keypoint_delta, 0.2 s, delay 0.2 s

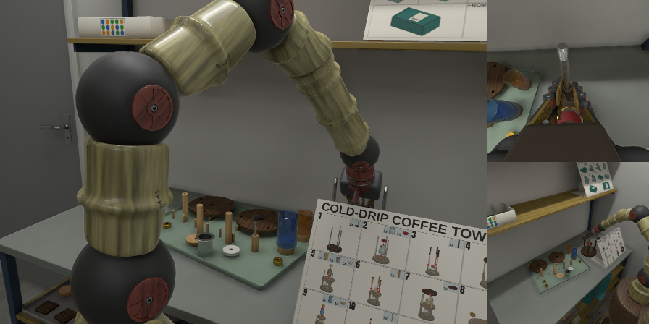R 332 419 960, 28 77 58, 90 0 -43, 19. Base. Camera 1397, 1 28 96, 100 -2 0

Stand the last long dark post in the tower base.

R500531499509500497492500505 B500500500
